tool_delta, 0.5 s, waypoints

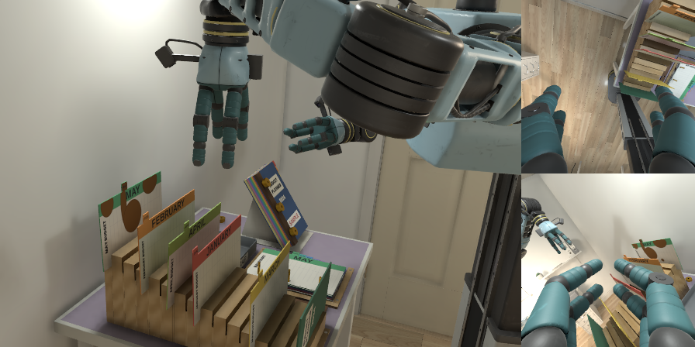R 94 297 1090, -76 -4 -65, -56 55 62, 13, tips 19 -14 131, 19 15 132, -19 14 131, -19 -15 131. L -41 202 686, 0 100 0, 11 0 99, 112, tips 19 66 131, 19 -66 131, -19 -66 131, -19 66 131. Base. Camera 663, 2 33 94, 100 -6 0

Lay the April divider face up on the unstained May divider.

R489571604536466446500t500500500i500500500m500500500r500500500 L500500500 B500500500
